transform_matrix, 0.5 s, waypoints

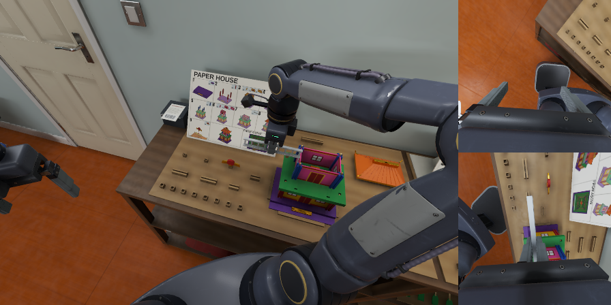R 383 -254 265, 0 0 -100, 84 -55 0, 7. L 324 278 362, 0 0 -100, 0 -100 0, 110. Base. Camera 44 -22 727, 60 -18 -78, -29 -96 0
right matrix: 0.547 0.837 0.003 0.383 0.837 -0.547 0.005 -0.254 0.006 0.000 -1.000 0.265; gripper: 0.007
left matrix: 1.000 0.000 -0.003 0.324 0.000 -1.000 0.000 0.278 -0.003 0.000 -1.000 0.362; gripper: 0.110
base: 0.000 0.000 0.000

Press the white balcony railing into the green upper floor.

right matrix: 0.547 0.837 -0.002 0.296 0.837 -0.547 0.002 -0.338 0.001 -0.003 -1.000 0.267; gripper: 0.000
left matrix: 1.000 0.000 -0.001 0.324 0.000 -1.000 0.000 0.278 -0.001 0.000 -1.000 0.362
